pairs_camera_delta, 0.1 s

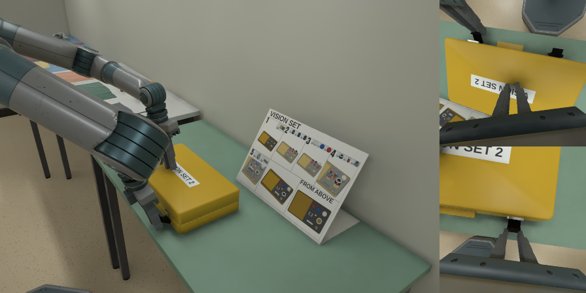R -198 237 1077, 20 79 58, 56 39 -73, 26. L -175 67 1235, 18 92 35, -78 -8 62, 15. Base. Camera 743, 1 -88 -47

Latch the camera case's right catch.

R: position x=+2 y=-6 z=-3 rotation rx=+0.0 ry=+0.2 rz=-0.1 grip=-3 | L: position x=+0 y=+4 z=+2 rotation rx=-0.2 ry=+0.2 rz=-0.2 grip=-1 | base forward=+0 left=+0 turn_left=+0.0
